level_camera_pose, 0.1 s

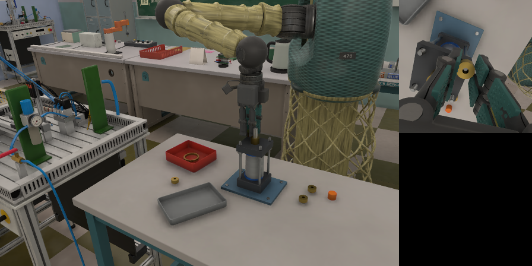R 133 428 921, 0 100 0, 50 0 86, 22. Base. Camera 607, -2 43 90, 100 5 0
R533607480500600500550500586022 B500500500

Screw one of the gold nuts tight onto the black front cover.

R533607480501600500582499557010
